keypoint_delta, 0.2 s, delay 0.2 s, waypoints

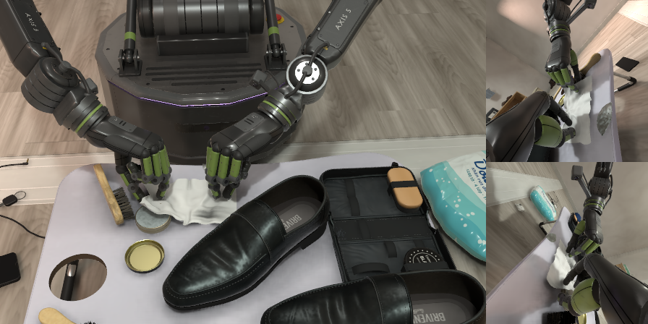R -148 602 588, 16 90 -40, 99 -16 3, 6, tips 15 32 124, 16 62 125, 6 43 74, -10 40 66, -22 40 58. L -32 604 595, -20 89 -40, 82 38 43, 0, tips 15 -38 125, 16 -56 126, 6 -44 75, -10 -40 66, -22 -39 60. Camera 883, 0 67 74, 100 0 0

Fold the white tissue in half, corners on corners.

R499474502495500500504499500t500500500i500499500m500500499r500500500l500500501 L501504500508502503496497497t499509502i500499500m500500500r500500500l500500499
